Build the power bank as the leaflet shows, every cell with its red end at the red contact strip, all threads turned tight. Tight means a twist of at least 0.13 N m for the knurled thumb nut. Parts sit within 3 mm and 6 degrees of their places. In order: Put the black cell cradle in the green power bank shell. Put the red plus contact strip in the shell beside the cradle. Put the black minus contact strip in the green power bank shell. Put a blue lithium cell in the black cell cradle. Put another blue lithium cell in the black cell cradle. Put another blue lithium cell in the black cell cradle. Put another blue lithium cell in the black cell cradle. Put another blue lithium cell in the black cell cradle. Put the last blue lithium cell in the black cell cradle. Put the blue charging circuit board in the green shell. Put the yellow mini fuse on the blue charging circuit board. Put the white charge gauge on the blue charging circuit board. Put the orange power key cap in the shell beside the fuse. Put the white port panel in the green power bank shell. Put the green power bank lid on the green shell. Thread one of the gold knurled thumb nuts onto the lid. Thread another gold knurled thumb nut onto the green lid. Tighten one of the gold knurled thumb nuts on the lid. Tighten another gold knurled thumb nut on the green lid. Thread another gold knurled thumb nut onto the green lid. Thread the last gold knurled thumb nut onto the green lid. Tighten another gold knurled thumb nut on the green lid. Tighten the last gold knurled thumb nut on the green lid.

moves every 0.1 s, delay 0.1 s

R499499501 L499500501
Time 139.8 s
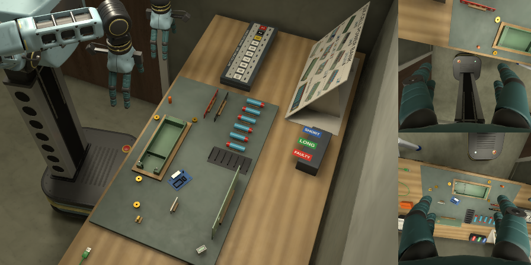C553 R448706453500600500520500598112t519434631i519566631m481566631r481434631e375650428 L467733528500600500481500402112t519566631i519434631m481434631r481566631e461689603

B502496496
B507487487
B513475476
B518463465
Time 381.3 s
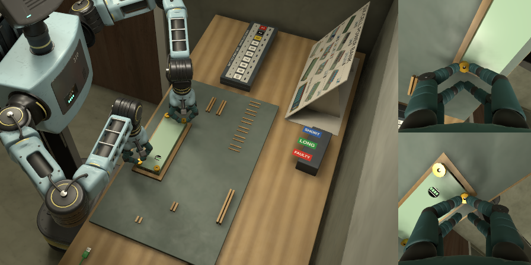C553 R447778444500600500404500472006t518488630i519510629m481513631r481487631e418724374 L483780487500600501401500512013t518514631i519485631m481494627r481505627e468707559

R510502500501564500500 L508499495500565500500e502502495
R509502498501561500500t500501501m500499500 L507499494500562500500
R506503498501543500500t500499501m500501500 L504499495500543500500
Rt500501500m500499500 L501499497500522500500
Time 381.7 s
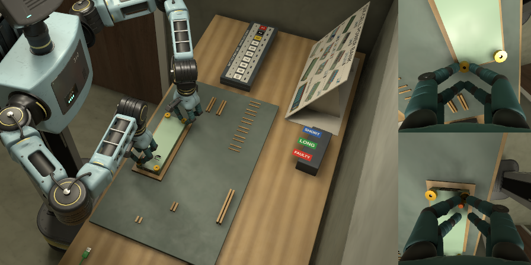C553 R450778444500600500411500546007t518487631i519510629m481513631r481486631e419724375 L487780485500600501438500579013t518514631i519485631m481494627r481505627e469708557

R500502501500507499500r500501500
hold
hold
hold
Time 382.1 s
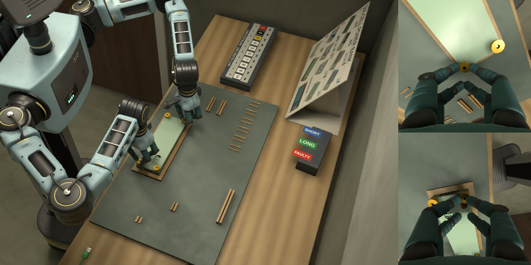C553 R451778444500600500417500556007t518487631i519510629m481513631r481487631e419725375 L487780484500600501448500585013t518514631i519485631m481494627r481505627e469709557

R499502501501497500500 L499499500500497500500t500491497i499513494m500506497r500494497
R498502501501493500500t500498500i500505502m500502500r500498500 L498499501499493500500t500497499i500505498m500502499r500498499
R497502502500484500500t500495500i500508502m500506500r500495500 L497499502499484500500t500501500i500499500m500499500r500501500
R495501502500474499500t500493500i500510502m500508500r500493500 L496498504499474500500t500503500i500497500m500497500r500503500
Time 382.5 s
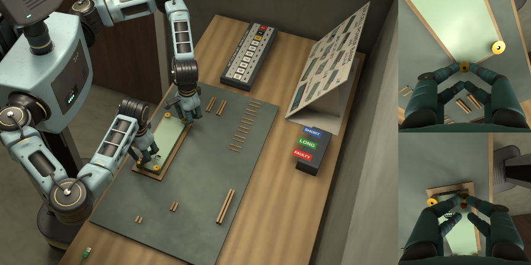C553 R451778444500600500413500548009t518485631i519510629m481514631r481485631e419725375 L487779485500600500441500580015t518515631i519484631m481493628r481506628e469709558

R493500502500462499500i500511502 L495497505500461500500t500505500i500495500m500495500r500505500
R491499502501453500500i500512502 L493497505500451500500r500504500
R490498501500448500500i500506501 L491498504500445500500t500502500i500498500m500496501r500504501e498493503
R491499500500450500500i500501500 L491499503500443500500t500501500m500494502r500507502
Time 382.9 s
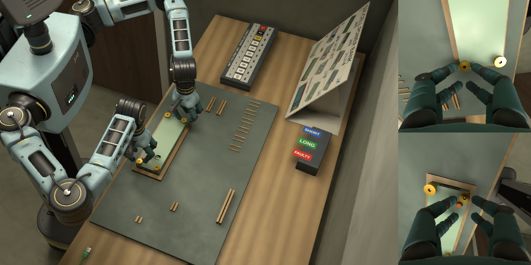C553 R448778445500600500400500497026t518480631i519522631m481520631r481480631e419724375 L485779486500600500407500537024t518520631i519479631m481488628r481511628e468707559

R493502500500466500500i500499500 L490500502500442500500m500493502r500508502
R496505500500483500500 L490500500500442500500m500494502r500507502
R498505500 L490501498500443500500m500495502r500505502
L491502497500446500500
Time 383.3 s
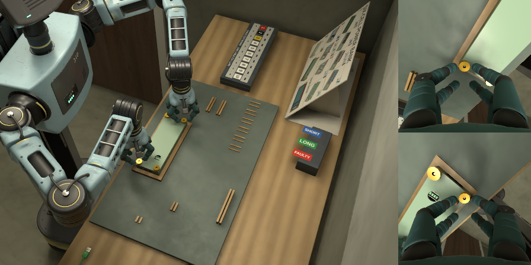C553 R446779445500600500406500467025t518480631i519521631m481521631r481480631e418725374 L481779486500600500406500467024t518520631i519479631m481482630r481518630e468706559

L494502498500463500500r500502501e500496497
L496501499500481500500
L498500500
hold
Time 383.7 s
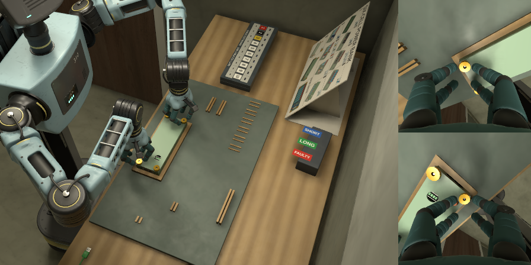C553 R446779445500600500406500467025t518480631i519521631m481521631r481480631e418725374 L480779486500600500422500438024t518520631i519479631m481480631r481520631e468705559

hold
Rt500505500i500496500m500495500r500504500 L500500501500502500500t500495500i500504500m500505500r500495500
R500500500
R500500500500501499500i500496500r500504500 L500500501500502500500t500495500i500504500m500505500r500495500
Rt500505500i500496500m500495500r500504500 Lt501500500i500504500m500505500r500495500
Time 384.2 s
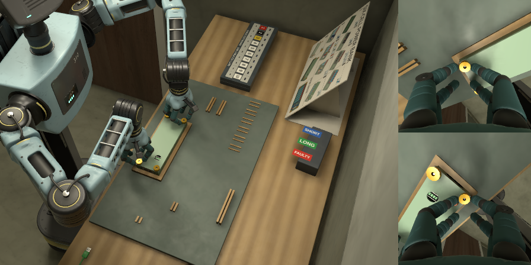C553 R447779445500600500406500467018t518484631i519518631m481517631r481483631e418725374 L480780486500600500421500439018t518517631i519482631m481484631r481516631e468705559

R499499500500501500500t501500500i500496500m500495500r500504500 L500499500500502500500i500504501m500505500r500495500
R499499500500502500500i500501500r500504500 Li500504500m500505500r500495500
R500500500500503500500t500499500i500501500m500496500r500504501 L500500500500503500500t500490497i500511496m500511495r500488495
R500500500500505500500t500505498i500494498m500495498r500504498 L499500501500505500500t500481492i500523488m500523487r500477487
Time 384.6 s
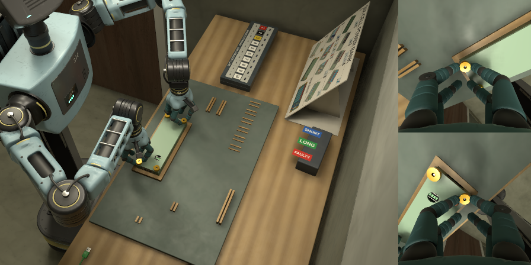C553 R447779445500600500405500469017t519484631i519517631m481512631r481487631e418725374 L480779486500600500420500440016t519517631i519485631m481489631r481511631e468705559

R501500501500512500500t500514494i500479491m500482491r500517491 L500500501500512500500t500475487i500532479m500529479r500471479
R502499501500520500500t500522490i500468483m500472483r500527483 L502499502500520500500m500525482r500475482
R504499501500528500500t500523488i500465479m500473481r500527482e503498503 L503499502500524500500t499476488i500533479m500526483r500475482
R505499500500533500500m500475483 L503499502500523499500t499477489r500475483
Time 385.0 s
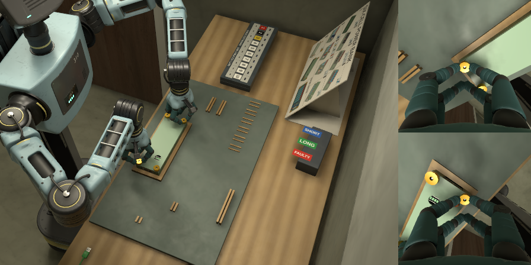C553 R448780445500600500401500486012t519486630i519515631m481504628r481494628e418725375 L481780486500600500411500455012t519514630i519486630m481495628r481505628e468706559

R505499500500536500500r500525484 L502499502500515499500
R504499499500535500500
R503499500500524500500
hold
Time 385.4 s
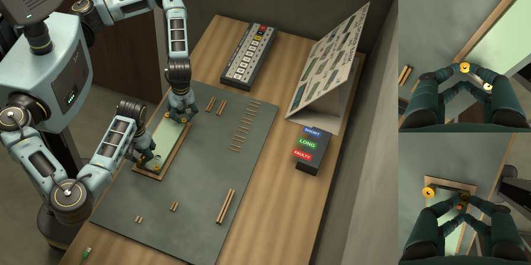C553 R450780445500600500404500528012t519487630i519515631m481504628r481494628e419725375 L482780487501600501404501471012t518514630i519486630m481495628r481505628e468706559

hold
R499499500
hold
R499499500499502499500 L499499500499502500500
R501499499499513499500 L501499501499512500500
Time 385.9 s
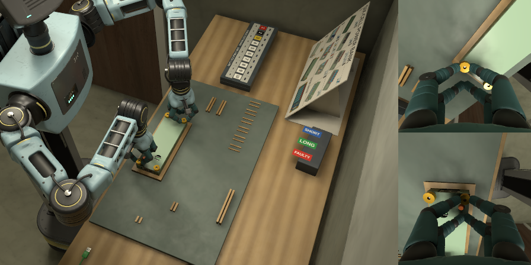C553 R450780445500600500406500534012t519487630i519515631m481504628r481494628e419725375 L482780487500600500404501472012t518514630i519486630m481495628r481505628e468706559

R503499498500525500500 L503499501500524500500
R504499497500536500500 L505499501500536500500
R504499496500542500500 L506499500500542500500
R504499496500542500500 L506499499500542500500
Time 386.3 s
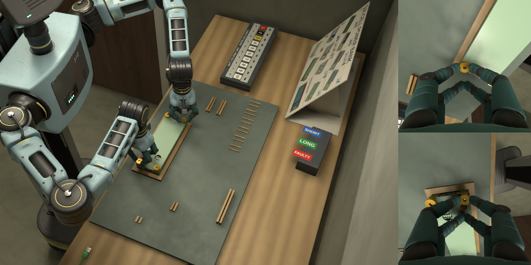C553 R451780444500600500421500561012t518487630i519515631m481504628r481494628e419726375 L483780487500600500400500502012t519514630i519486630m481495628r481505628e468707560

R503499495500539500500 L505499499500539500500e501500496
R502499495500533500500 L504499498500534500500
R502499496500528500500e499497499 L504499498500529500500
R501499497499523500500 L502499498500523500500
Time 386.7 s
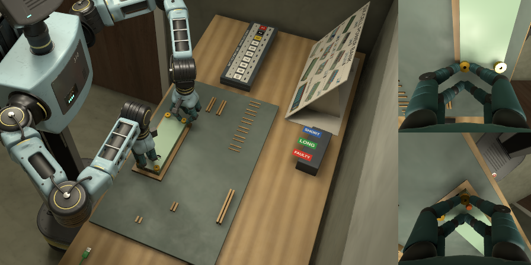C553 R452780442500600500457500590012t518487630i519515631m481504628r481494628e418727374 L485780486500600500412500547012t519514630i519486630m481495628r481505628e469708559

R501499498499518500500 L502499499500517500500
L501499499500511500500
R500499499500505500500
L499499500
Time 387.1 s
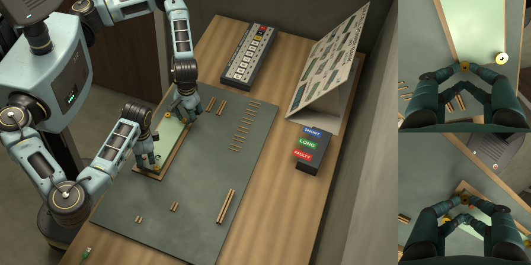C553 R453780441500600500475500597012t518487630i519515631m481504628r481494628e418726374 L486780486500600500422500563012t519514630i519486630m481495628r481505628e469708558

hold
hold
Rt500511496i500481492m500487493r500513493 Lt499488495i501518491m500514492r500486492
Rt500500501i500500499m500501500r500501500 Lt500501500i500501500m500501500r500501500
Rt500498500i500502500m500502500r500498500 Lt500502500i500498500m500498500r500502500
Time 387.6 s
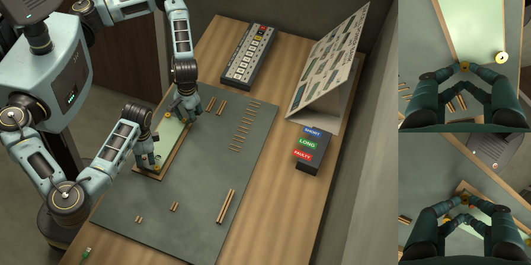C553 R453780441500600500476500597013t517486630i519515631m481505628r481494628e417726374 L486780486500600500423500564013t519515630i519485631m481495628r481505628e469708558

Rt500496500i500504500m500504500r500496500 Lt500504500i500496500m500496500r500504500
Rt501494500i500505500m500509501r500491501 Lt500505500i500494500m500491501r500509501
Rt501494500i500505500m500511502r500490502 Lt499506500i500494500m500489502r500510502
Rt501497500i500502500m500510502r500491502 Lt499502500i500497500m500490502r500510502
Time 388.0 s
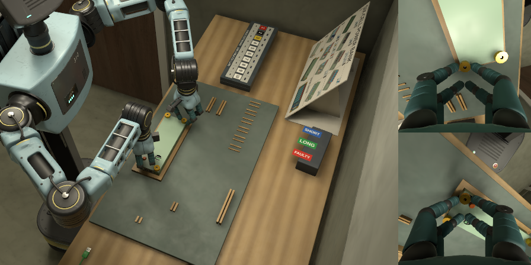C553 R453779441500600500476500597023t518481631i519520631m481511629r481488629e418726374 L486780486500600500423500564023t519520631i519481631m481488629r481512629e469708558

Rm500507502r500494502
R499497501i500499500r500496501 L499497500m500496501r500504501
R499492500m500503501 L499492501r500503501
R497481496 L501481505
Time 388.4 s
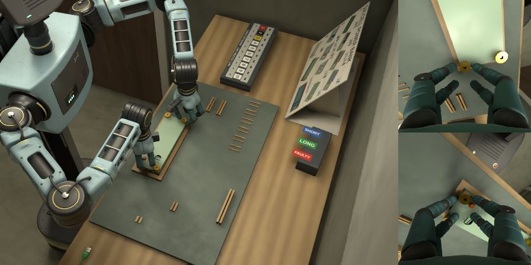C553 R453779441500600500476500597027t519479631i519522631m481519631r481481631e418726374 L486779486500600500423500564026t519521631i519478631m481481631r481519631e469708558

R494467489r500499500 L504467512m500499500
R490457481 L508457520
R487454474 L510454527
R487460473 L510460528
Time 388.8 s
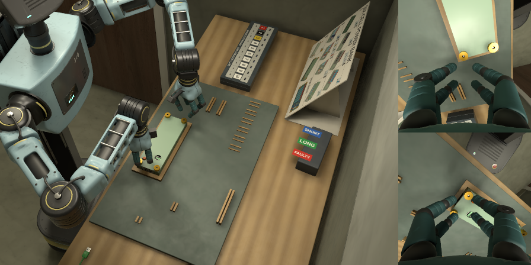C553 R451767437500600500476500597026t519479631i519521631m481521631r481480631e412720370 L488767490500600500423500564026t519521631i519478631m481480631r481521631e466703565

R489471477 L509470524
R493482484 L506482516
hold
R498497497
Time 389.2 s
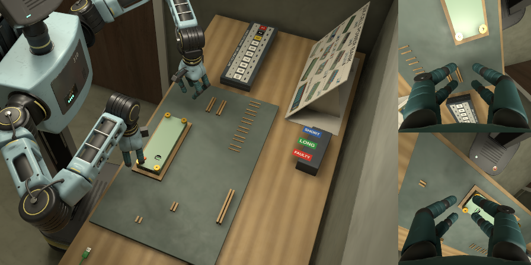C553 R448757429500600500476500597026t519479631i519521631m481521631r481479631e407717366 L491757498500600500423500564026t519521631i519478631m481479631r481521631e463702570

hold
hold
hold
hold
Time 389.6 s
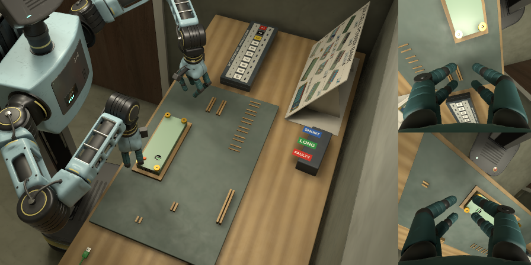C553 R447757429500600500476500597026t519479631i519521631m481521631r481479631e407717366 L492757498500600500423500564026t519521631i519479631m481479631r481521631e463701569

hold
hold
hold
hold
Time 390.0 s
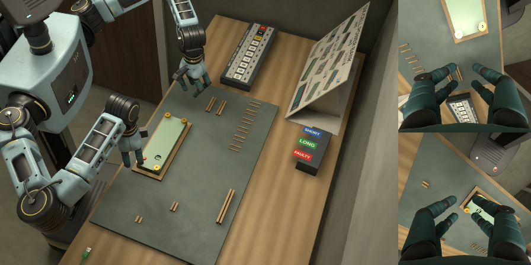C553 R447757429500600500476500597026t519479631i519521631m481521631r481479631e407717366 L492757498500600500423500564026t519521631i519478631m481479631r481521631e463701569

hold
hold
hold
hold
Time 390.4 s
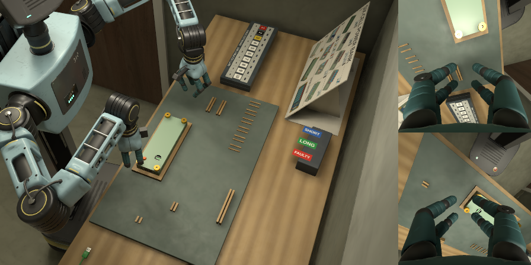C553 R447757429500600500476500597026t519479631i519521631m481521631r481479631e407717366 L492757498500600500423500564026t519521631i519478631m481479631r481521631e463701569

done
